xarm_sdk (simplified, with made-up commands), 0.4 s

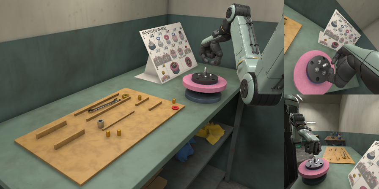R 605 -313 157, -1 -11 -99, 99 -14 1, 6, tips 22 38 129, 24 74 131, 8 52 89, -14 48 80. Base. Camera -116 556 493, 75 -52 -41, -57 -83 0
arm.set_servo_cartesian([605.4, -312.6, 156.8, 179.7, 6.1, 82.1])
arm.set_gripper_position(44)
arm.move_thumb(21.8, 38.0, 128.8)
arm.move_index(23.8, 74.2, 130.7)
arm.move_middle(8.3, 51.9, 89.3)
arm.move_ring(-13.7, 48.2, 79.8)
base.move(0.0, 0.0, 0.0)

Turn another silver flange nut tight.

arm.set_servo_cartesian([620.8, -294.3, 153.5, 183.0, 19.2, 91.2])
arm.move_thumb(21.5, 38.5, 128.4)
arm.move_index(23.4, 74.3, 130.9)
arm.move_middle(8.3, 52.4, 89.0)
arm.move_ring(-13.7, 48.1, 79.2)
